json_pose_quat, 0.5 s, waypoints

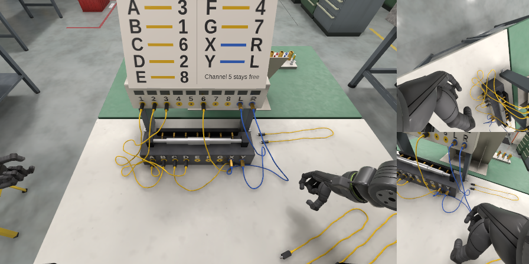R 290 -284 172, -30 41 -86, 92 -11 -37, 24, tips 14 14 90, 13 65 92, 5 37 63, -8 34 55, -18 33 50. L 357 442 239, 36 -92 -16, 0 -18 98, 23, tips 14 -15 91, 14 -64 92, 6 -37 62, -8 -34 55, -18 -33 50. Base. Head 0 53. Camera 126 0 677, 61 0 -80, 0 -100 0
{"right": {"position": [0.290, -0.284, 0.172], "rotation": [0.262, -0.745, -0.613, -0.016], "gripper": 0.024, "thumb": [0.014, 0.014, 0.090], "index": [0.013, 0.065, 0.092], "middle": [0.005, 0.037, 0.063], "ring": [-0.008, 0.034, 0.055], "little": [-0.018, 0.033, 0.050]}, "left": {"position": [0.357, 0.442, 0.239], "rotation": [0.631, 0.754, 0.115, 0.140], "gripper": 0.023, "thumb": [0.014, -0.015, 0.091], "index": [0.014, -0.064, 0.092], "middle": [0.006, -0.037, 0.062], "ring": [-0.008, -0.034, 0.055], "little": [-0.018, -0.033, 0.050]}, "base": [0.000, 0.000, 0.000], "head": [-0.002, 0.919]}

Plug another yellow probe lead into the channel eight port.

{"right": {"position": [0.179, -0.286, 0.078], "rotation": [0.194, -0.520, -0.829, -0.071], "index": [0.014, 0.065, 0.092], "ring": [-0.009, 0.034, 0.056], "little": [-0.017, 0.033, 0.050]}, "left": {"position": [0.356, 0.442, 0.239], "gripper": 0.024, "thumb": [0.013, -0.014, 0.091], "index": [0.014, -0.064, 0.091], "ring": [-0.009, -0.034, 0.054]}}
